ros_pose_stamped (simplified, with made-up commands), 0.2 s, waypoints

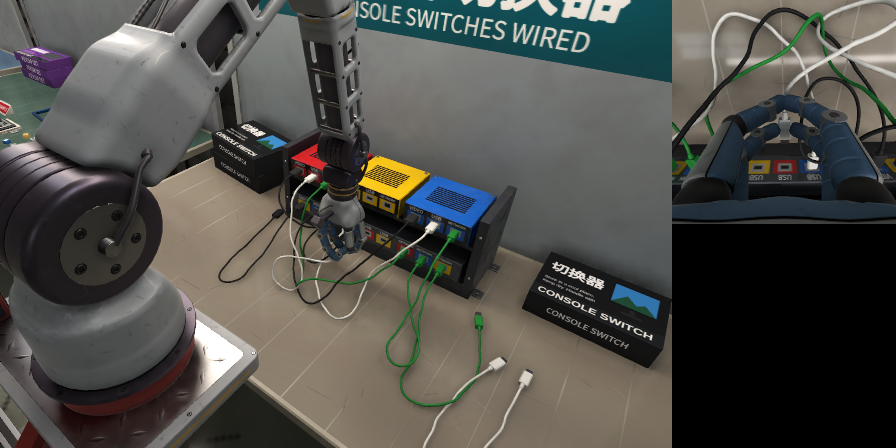R 661 13 879, 0 0 -100, 1 100 0, 0, tips 18 -3 146, 18 5 145, -18 13 145, -18 -12 145. Base. Camera 66 -386 1481, 66 46 -59, 58 -81 2
pose: {position: {x: 0.6610, y: 0.0133, z: 0.8787}, orientation: {x: 0.005, y: 1.000, z: -0.001, w: 0.001}}
gripper: {position: 0.0000}
thumb: {thumb_x: 0.0183, thumb_y: -0.0033, thumb_z: 0.1461}
index: {index_x: 0.0184, index_y: 0.0051, index_z: 0.1454}
middle: {middle_x: -0.0184, middle_y: 0.0135, middle_z: 0.1451}
ring: {ring_x: -0.0184, ring_y: -0.0121, ring_z: 0.1446}
base: {forward: 0.0000, left: 0.0000, turn_left: 0.000}

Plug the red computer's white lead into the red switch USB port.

pose: {position: {x: 0.6607, y: 0.0136, z: 0.8791}, orientation: {x: 0.005, y: 1.000, z: -0.001, w: 0.001}}
thumb: {thumb_x: 0.0184, thumb_y: 0.0359, thumb_z: 0.1135}
index: {index_x: 0.0184, index_y: -0.0444, index_z: 0.0972}
middle: {middle_x: -0.0184, middle_y: -0.0360, middle_z: 0.1026}
ring: {ring_x: -0.0184, ring_y: 0.0366, ring_z: 0.1032}
